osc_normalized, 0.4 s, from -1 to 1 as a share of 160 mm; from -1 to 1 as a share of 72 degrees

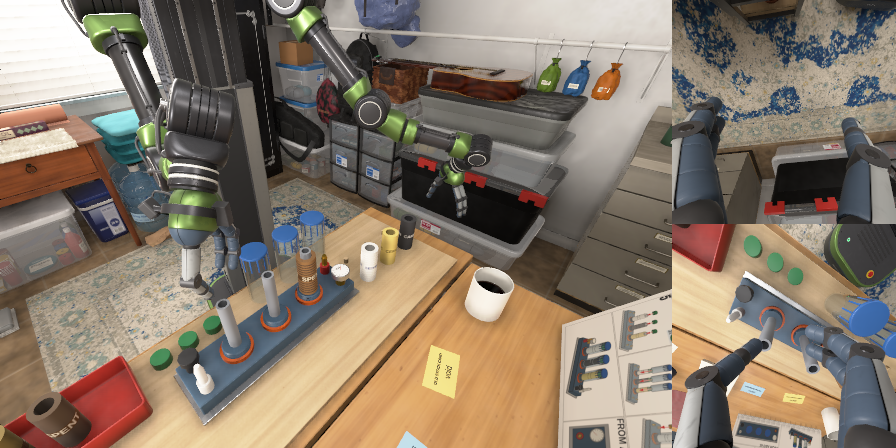R 627 -218 1040, 0 -1 -100, -76 65 -1, 47, tips 0 -33 145, 12 31 146, -12 32 147. L 442 593 790, 0 0 -100, -100 0 0, 126, tips 0 75 145, 12 -74 147, -12 -74 147. Base. Camera 1014 -248 1383, -68 44 -59, 55 84 -1

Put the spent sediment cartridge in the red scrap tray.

[-0.022, 0.550, 0.107, 0.000, 0.000, 0.000, 0.26, 0.000, 0.000, 0.000, 0.000, 0.000, 0.000, 0.000, 0.000, 0.000, 0.000, 0.000, 0.000, 0.000, 0.000, 0.000, -1.00, 0.000, 0.000, 0.000, 0.000, 0.000, 0.000, 0.000, 0.000, 0.000, 0.000, 0.000, 0.000]
